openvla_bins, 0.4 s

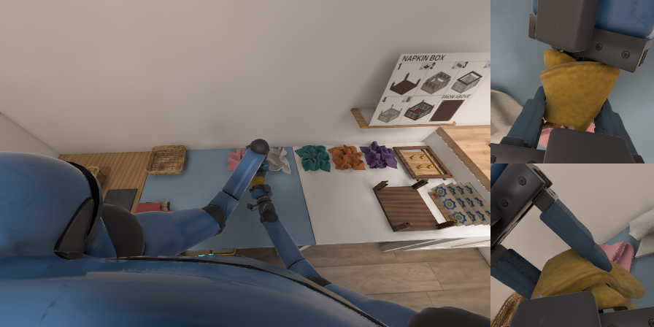R 52 57 883, -23 -81 54, 81 15 57, 8. L 55 65 876, -1 56 83, -97 19 -14, 55. Base. Camera 1690, 0 -56 -83

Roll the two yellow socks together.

128 127 129 129 128 126 15 128 128 128 128 129 128 169 128 128 128
